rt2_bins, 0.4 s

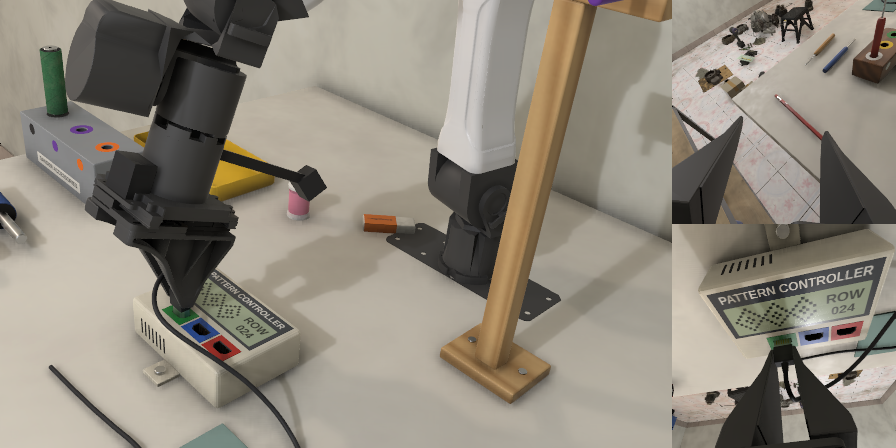R 380 -376 63, 36 -1 -93, 0 100 -1, 17. L 298 372 122, 74 -55 -39, -67 -60 -43, 75. Camera 662 69 434, -63 -60 -50, -72 69 8

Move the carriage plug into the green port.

0 128 128 126 128 127 128 232 128 128 128 128 128 128 0
